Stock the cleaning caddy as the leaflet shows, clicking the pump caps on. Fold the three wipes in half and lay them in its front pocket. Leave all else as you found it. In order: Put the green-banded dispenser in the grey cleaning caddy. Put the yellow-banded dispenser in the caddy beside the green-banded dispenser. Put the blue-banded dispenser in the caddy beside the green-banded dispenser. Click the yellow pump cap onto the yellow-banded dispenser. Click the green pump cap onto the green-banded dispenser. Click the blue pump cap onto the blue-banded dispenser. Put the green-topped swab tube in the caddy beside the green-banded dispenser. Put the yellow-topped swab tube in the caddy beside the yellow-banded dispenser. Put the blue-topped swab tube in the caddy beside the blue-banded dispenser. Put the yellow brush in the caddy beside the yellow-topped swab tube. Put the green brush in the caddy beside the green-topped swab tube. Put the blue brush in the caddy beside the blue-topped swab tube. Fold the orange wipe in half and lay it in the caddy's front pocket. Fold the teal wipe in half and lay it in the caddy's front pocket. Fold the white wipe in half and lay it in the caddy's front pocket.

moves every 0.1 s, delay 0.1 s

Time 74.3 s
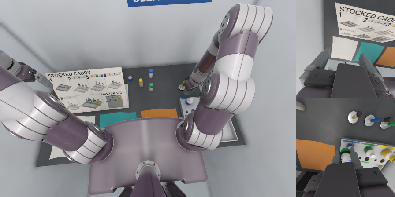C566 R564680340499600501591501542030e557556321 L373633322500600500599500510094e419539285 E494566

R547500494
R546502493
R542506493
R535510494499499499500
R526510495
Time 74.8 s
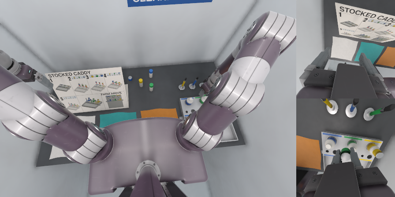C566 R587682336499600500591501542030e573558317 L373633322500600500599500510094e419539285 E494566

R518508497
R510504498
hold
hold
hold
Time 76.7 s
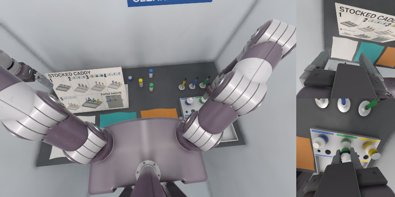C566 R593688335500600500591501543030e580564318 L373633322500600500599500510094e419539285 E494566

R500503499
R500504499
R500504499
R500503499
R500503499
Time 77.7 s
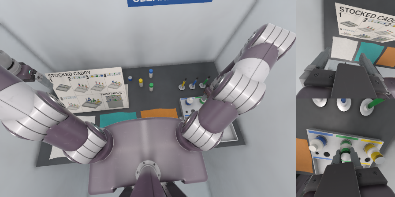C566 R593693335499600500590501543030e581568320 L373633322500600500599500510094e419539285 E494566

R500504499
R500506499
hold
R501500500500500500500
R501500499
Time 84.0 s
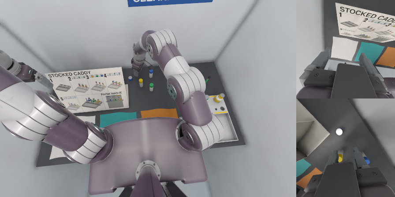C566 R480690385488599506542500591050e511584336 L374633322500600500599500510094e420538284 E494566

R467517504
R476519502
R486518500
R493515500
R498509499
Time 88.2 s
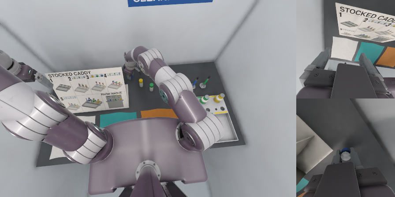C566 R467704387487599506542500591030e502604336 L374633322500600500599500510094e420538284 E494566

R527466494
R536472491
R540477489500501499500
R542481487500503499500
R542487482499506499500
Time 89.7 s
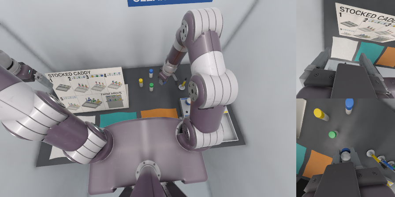C566 R526682359491599511573500568030e535561326 L373633322500600500599500510094e419538284 E494566

R543498474500512499500
R542498475499512499500
R542499475499511499500
R542500475500511499500
R541501475500510499500
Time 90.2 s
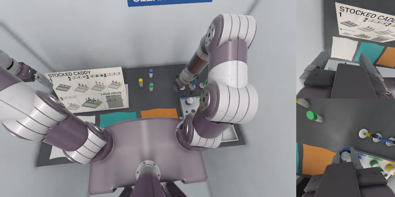C566 R549681346493599513586500551030e549558315 L373633322500600500599500510094e419539285 E494566

R536505476499506499500
R531509480
R523510484
R517507489
R509504494
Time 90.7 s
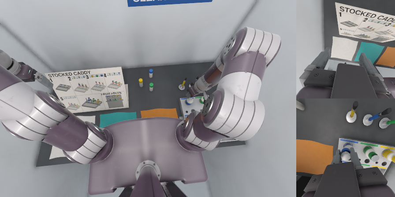C566 R566684335494599513590500543030e560561307 L373633322500600500599500510094e419539285 E494566

hold
hold
hold
R501499499
hold
R501502499
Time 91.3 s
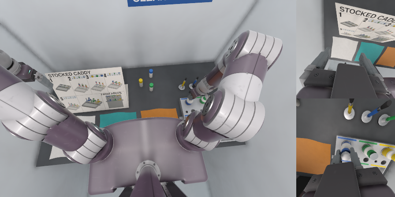C566 R568685333495599512590499543030e561562306 L373633322500600500599500510094e419539285 E494566

R501505498
R501505498
R501505499
R501505500
R501504499
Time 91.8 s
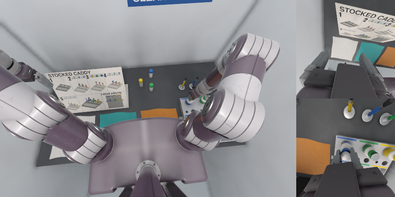C566 R569687333495599512590499543030e562564306 L373633322500600500599500510094e419539285 E494566

R500502499
hold
hold
hold
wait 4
R500501499
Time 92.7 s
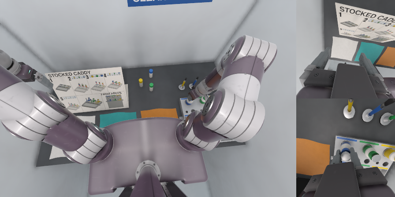C566 R569689333495599512590499543030e562565306 L373633322500600500599500510094e419539285 E494566

R500502499
R500503499
R500503499
R500503500
R501504499
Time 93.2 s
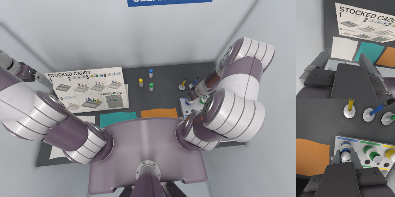C566 R568690333495599512590499543030e562567306 L373633322500600500599500510094e419539285 E494566

R501504499
R501503500
R500503499
R500504499
R500504499
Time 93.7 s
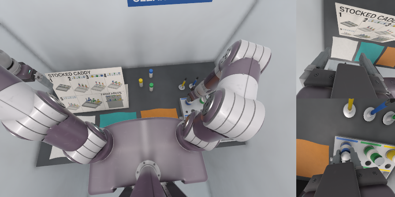C566 R569692333495599512590499543030e562569307 L373633322500600500599500510094e419539285 E494566

R500505499
R500506499
R501500500
hold
hold
R500500499
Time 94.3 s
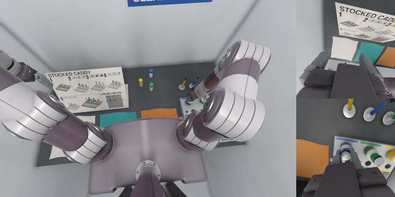C566 R569693333495599512590499543030e562569307 L373633322500600500599500510094e419539285 E494566

hold
hold
R500498499
R500497499
R500496499
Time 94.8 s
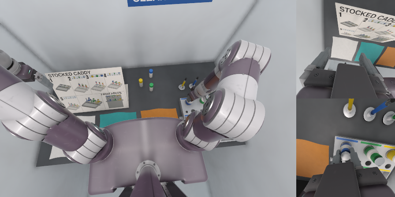C566 R569692333495599512590499543030e562569306 L373633322500600500599500510094e419539285 E494566

R500495499
hold
hold
hold
R501501499
R501502499
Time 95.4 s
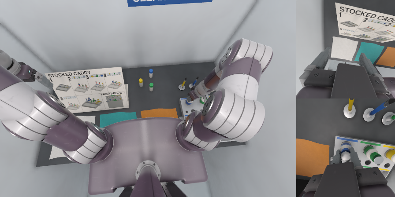C566 R568691333495599512590499543030e562568306 L373633322500600500599500510094e419539285 E494566

R500503499
R500503499
hold
hold
R500500499501500500518
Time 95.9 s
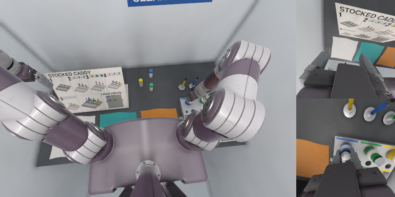C566 R569693333495599512590499543030e562569306 L373633322500600500599500510094e419539285 E494566

hold
R501500499500500500500
hold
hold
R500499500
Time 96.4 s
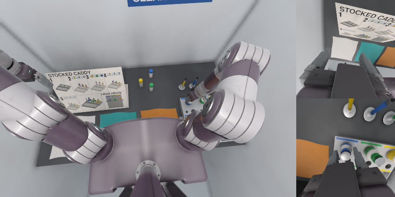C566 R569693333495599513590499543048e562570306 L373633322500600500599500510094e419539285 E494566

hold
hold
R501492498
R501484498
R500477498
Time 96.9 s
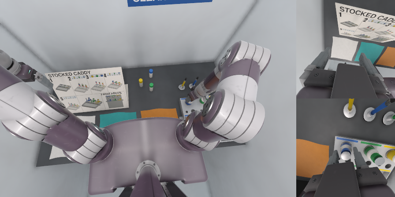C566 R569691333495599513590499543048e561568305 L373633322500600500599500510094e419539285 E494566

R498472499
R490475502499500500500
R480482507498500500500
R470491512497500499500
R464497515496500499500
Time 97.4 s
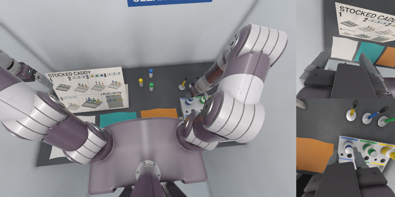C566 R565680334495599513591499542048e558556306 L373633322500600500599500510094e419539285 E494566

R461500517497500500500
R461501518497500500500
R461500517497500500500
R461501517497500500500
R461503518498500499500
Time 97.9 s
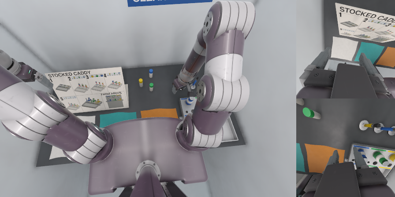C566 R543679343498600506591500542048e544554323 L373633322500600500599500510094e419538284 E494566

R461504519499500499500
R461505520499500500500
R462507519499500500500
R462507518499500500500
R463508518498500500500
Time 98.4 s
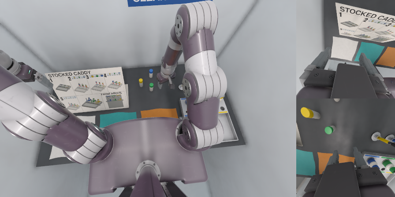C566 R522682354500600502591499542048e528559329 L373633322500600500599500510094e419538284 E494566

R468510516
R474512513
R482513508500500501500
R490512505
R495507502
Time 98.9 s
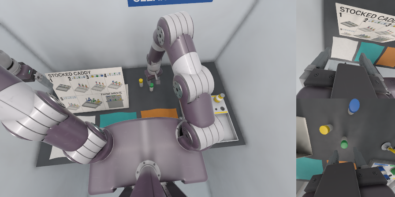C566 R507688362500600500591500542048e518568332 L374633322500600500599500510094e420538284 E494566

R499502500
hold
hold
hold
R501503500500500500497
R501507500
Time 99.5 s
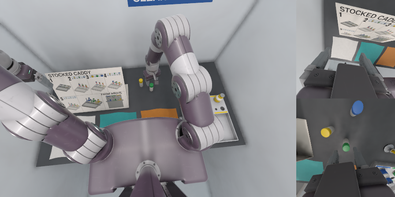C566 R505690363500600500591500542048e517570333 L374633322500600500599500510094e419538284 E494566

R501511500
R502514500501500500496
R502517499
R501518500
R501518500
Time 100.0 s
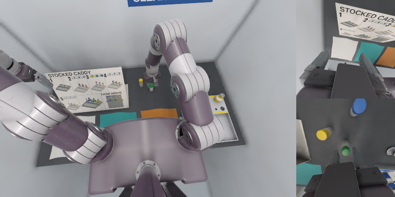C566 R506697363500600500591500542044e516576336 L374633322500600500599500510094e419538284 E494566

R501516499
R501512499
R501508499
R501504499
hold
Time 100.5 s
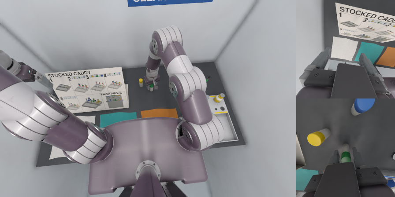C566 R506705363500600500591500542044e515583338 L374633322500600500599500510094e420538284 E494566

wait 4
R501499500
hold
hold
hold
R501499499500500500470
hold
hold
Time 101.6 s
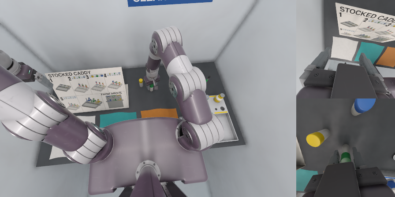C566 R506705363500600500591500542033e515583338 L374633322500600500599500510094e419538284 E494566

hold
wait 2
R502492499
R502483498
R502475498
R503469497
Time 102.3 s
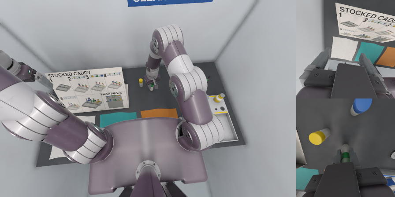C566 R506702363500600501591500542026e516580337 L374633322500600500599500510094e419538284 E494566

R509465495
R516466492
R525472488499500500500
R534478485
R538480484
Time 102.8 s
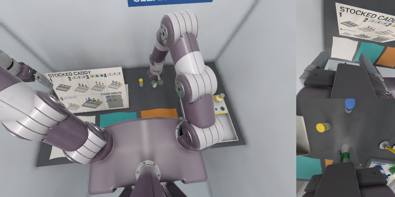C566 R513685360500600501591500542026e522564331 L374633322500600500599500510094e420538284 E494566

R539481483
R538481482
R538481482
R539483482
R540486482
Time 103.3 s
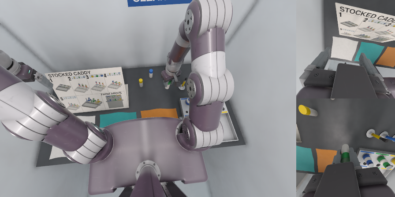C566 R532674351499600501591500542026e536552324 L373633322500600500599500510094e419538284 E494566

R540491482e526488492 Le500500500
R541496481
R542500480
R542501480
R542500479
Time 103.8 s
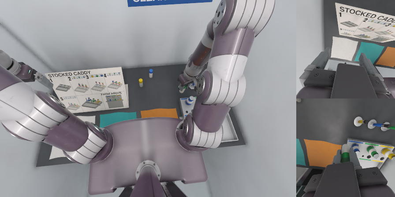C566 R552670342499600500591500542026e551547318 L373633322500600500599500510094e419539285 E494566

R542500480
R542501480
R542501480500500500500
R542500480
R541501479
